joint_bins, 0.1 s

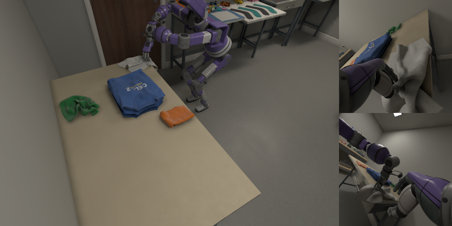R joints 108 96 -73 130 139 -12 -51, 492 -207 907, 47 47 -75, 53 53 67, 46, tips 15 17 124, 21 77 126, 4 78 126, -13 78 122. L joints 133 8 -91 77 58 -102 104, 640 11 826, 1 2 -100, -76 -64 -2, 3, tips 14 -40 122, 21 -58 125, 4 -58 125, -13 -53 122. Torso joints 224. Base. Camera 1186 1355 1697, -34 -59 -73, -87 49 2

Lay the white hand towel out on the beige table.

128 128 128 128 128 128 128 122 128 128 128 128 128 128 128 128 128 128 128 128 128 131 128 132 127 132 122 0 128 128 128 128 128 128 128 128 128 128 128 128 128 128 128 128
